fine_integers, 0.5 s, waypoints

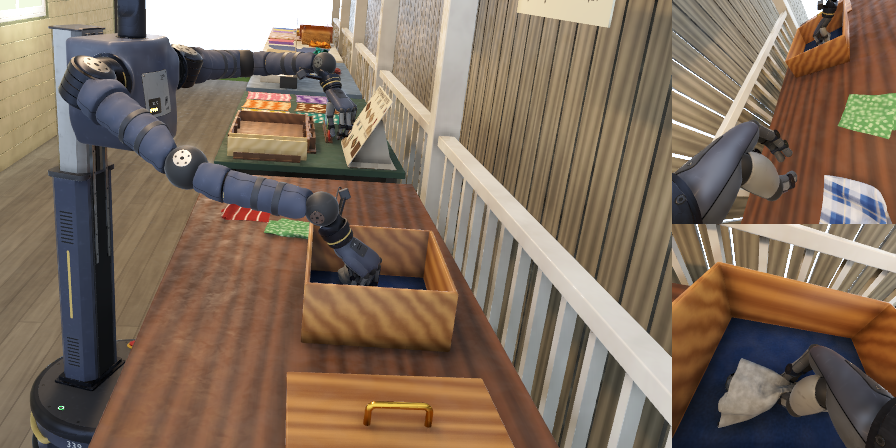R 750 -212 40, -12 35 -93, 99 -2 -13, 0, tips 14 37 125, 25 49 125, 7 50 126, -10 43 56, -22 42 51. L 505 401 240, -1 0 -100, -82 58 1, 21, tips 16 -29 124, 23 -65 125, 7 -65 125, -10 -40 66, -21 -39 60. Base. Camera 1040 -1629 686, -23 91 -33, 96 27 8
74998,-21242,4005,-20146,-19341,-2296,0,1371,3721,12454,2480,4860,12522,675,5019,12569,-1039,4288,5589,-2185,4172,5061,50484,40086,23990,14425,-27833,-45,2090,1551,-2887,12393,2328,-6470,12525,656,-6484,12533,-958,-3988,6571,-2096,-3864,5976,0,0,0

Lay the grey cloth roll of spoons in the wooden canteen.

73995,-21564,3352,-20022,-18942,-1892,0,1682,5624,11726,2063,3878,12140,529,4087,12037,-1059,4317,5576,-2114,4091,5122,50333,40179,24050,14426,-27838,-45,2109,1547,-2896,12427,2326,-6476,12523,554,-6602,12537,-962,-3993,6568,-2118,-3907,5940,18,0,5
